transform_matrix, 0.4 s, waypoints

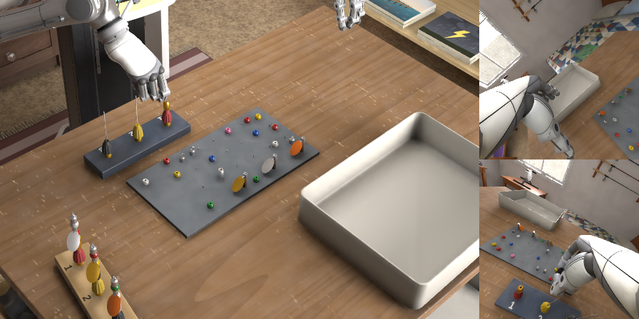R 560 -201 154, 1 18 -98, 99 13 3, 1, tips 18 39 122, 19 64 124, 7 48 72, -10 45 64. L 678 135 323, 0 0 -100, -100 0 0, 104, tips 9 10 133, 25 -112 135, 6 -113 135, -11 -113 131. Camera 1686 -809 1203, -58 43 -69, 56 83 5
right matrix: -0.133 0.991 0.011 0.560 0.976 0.129 0.176 -0.201 0.173 0.034 -0.984 0.154; gripper: 0.001; thumb: 0.018 0.039 0.122; index: 0.019 0.064 0.124; middle: 0.007 0.048 0.072; ring: -0.010 0.045 0.064
left matrix: 0.000 -1.000 -0.003 0.678 -1.000 0.000 0.001 0.135 -0.001 0.003 -1.000 0.323; gripper: 0.104; thumb: 0.009 0.010 0.133; index: 0.025 -0.112 0.135; middle: 0.006 -0.113 0.135; ring: -0.011 -0.113 0.131

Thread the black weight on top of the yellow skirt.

right matrix: -0.134 0.991 0.000 0.529 0.976 0.132 0.175 -0.226 0.173 0.023 -0.985 0.161; gripper: 0.000; thumb: 0.018 0.043 0.121; index: 0.020 0.060 0.122
left matrix: 0.000 -1.000 -0.001 0.677 -1.000 0.000 0.001 0.135 -0.001 0.001 -1.000 0.323
